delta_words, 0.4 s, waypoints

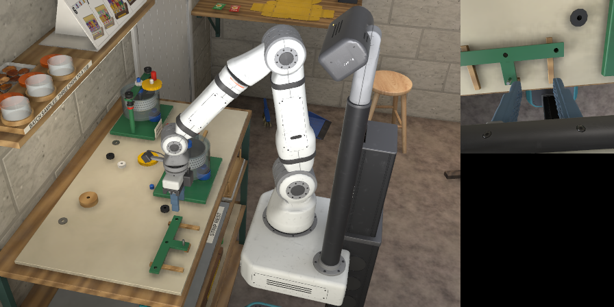R -139 1024 1135, 0 100 1, 22 -1 97, 40. Base. Camera 1166, 1 60 80, 100 -1 0

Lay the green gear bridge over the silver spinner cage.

R left 6 down 48 near 60 tipaway 0 B500500500
